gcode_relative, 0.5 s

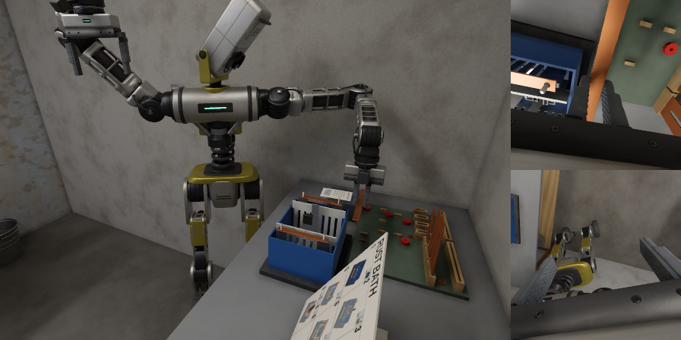R 313 -255 564, 0 0 -100, 0 -100 0, 110. L 330 448 162, 4 -2 -100, 47 88 0, 17. Base. Camera 1070 90 601, -92 4 -39, 5 100 -2

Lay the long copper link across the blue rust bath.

T2 G91 G1 X60.0 Y-87.5 Z45.1 A1.1 B1.6 C-0.3 S0.0
